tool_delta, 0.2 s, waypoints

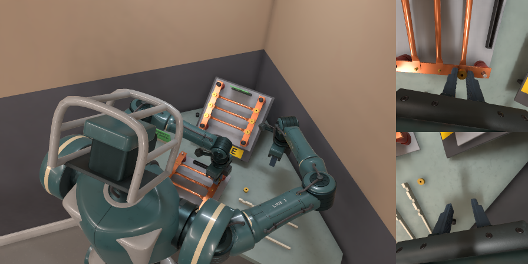R 318 1056 712, -1 100 1, 47 0 88, 38. L 97 1112 654, 0 100 0, 59 0 81, 19. Base. Camera 1178, 1 78 62, 100 -2 0

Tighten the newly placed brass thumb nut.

R500500500 L500500500500500520481 B500500500
